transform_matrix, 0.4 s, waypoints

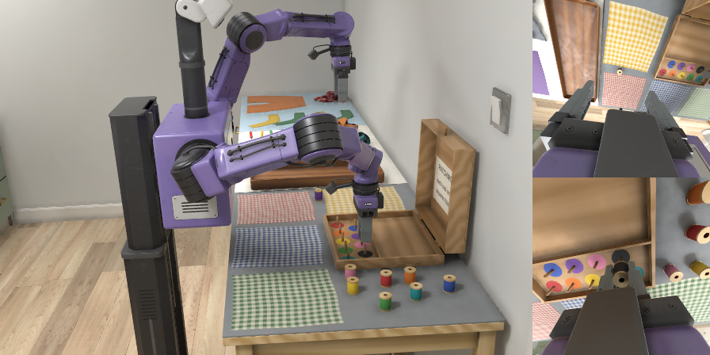R 475 -63 68, 0 0 -100, 0 -100 0, 26. L 469 368 358, 0 0 -100, 0 -100 0, 94. Base. Camera 230 -1493 762, -1 94 -34, 100 -1 -5
right matrix: 1.000 0.001 -0.002 0.475 0.001 -1.000 -0.001 -0.063 -0.002 0.001 -1.000 0.068; gripper: 0.026
left matrix: 1.000 0.000 0.001 0.469 0.000 -1.000 0.000 0.368 0.001 0.000 -1.000 0.358; gripper: 0.094
base: 0.000 0.000 0.000

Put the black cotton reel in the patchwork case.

right matrix: 1.000 -0.006 0.001 0.475 -0.006 -1.000 0.002 -0.063 0.001 -0.002 -1.000 0.055; gripper: 0.023
base: 0.000 0.000 -0.001
